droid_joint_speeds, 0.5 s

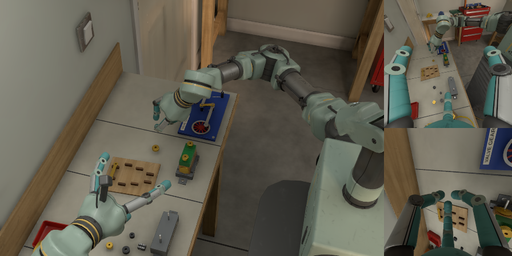R joints 76 55 -67 116 -158 111 50, 556 -309 102, 51 -9 -86, -72 49 -48, 16, tips 0 -16 147, 14 8 146, -14 8 147. L joints 70 30 -22 92 -97 112 -131, 475 92 340, -16 -93 -34, -91 0 42, 142, tips 0 82 147, 71 -41 147, -71 -41 147. Torso joints 344. Camera 202 615 1158, 18 -65 -74, -96 -27 1

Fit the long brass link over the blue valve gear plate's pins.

[0.27, -0.60, -0.24, -0.90, 0.48, 0.00, -0.98, 0.89, 0.000, 0.000, 0.000, 0.000, 0.000, 0.000, 0.000, 0.000, 0.000, 0.00, 0.00, 0.00, 0.00, 0.00, 0.00, 0.00, 0.00, 0.000, 0.000, 0.000, 0.000, 0.000, 0.000, 0.000, 0.000, 0.000, 0.000]
